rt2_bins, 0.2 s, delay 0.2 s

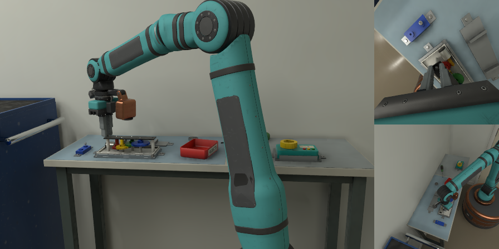R 482 518 80, 0 0 -100, 88 -47 0, 15. Camera -713 104 379, 97 10 -22, 10 -99 -2

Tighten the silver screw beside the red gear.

0 128 128 128 128 128 205 219
